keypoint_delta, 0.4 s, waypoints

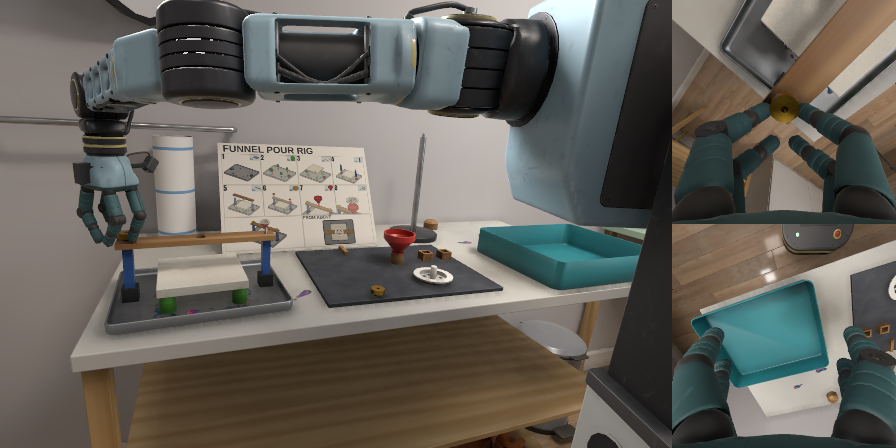R 573 49 847, 0 100 0, -100 0 -3, 112, tips 19 -66 131, 19 66 131, -19 66 131, -19 -66 131. L -362 205 615, 0 100 0, 89 0 -46, 22, tips 19 19 131, 19 -19 131, -19 -12 129, -19 13 129. Base. Camera 338, 1 26 97, 100 -6 0

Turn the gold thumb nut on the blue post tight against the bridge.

R501500500500501500500500500 L502500500506500503494500497t500502500i500498500m500499500r500501500 B500500500
